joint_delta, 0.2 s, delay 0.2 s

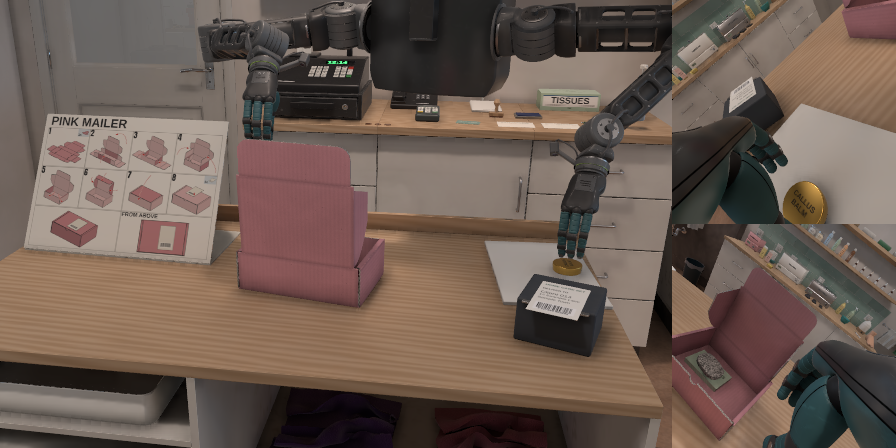R joints 76 60 -76 121 56 -59 42, 541 -162 241, 13 5 -99, 90 41 14, 40, tips 15 19 124, 21 74 125, 4 75 125, -13 75 121. L joints 56 102 -92 129 34 -32 61, 377 427 65, 0 0 -100, -100 -2 0, 69, tips 15 -5 124, 21 -88 126, 4 -89 125, -12 -89 122. Torso joints 418. Base. Camera 1666 606 547, -83 -45 -34, -47 88 0

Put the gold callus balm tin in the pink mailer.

R500500500500500500500501t500500500i500500500m499500500r500500500 L497482482487460503533501t500500500i500499500m500500500r500500500 B500500500
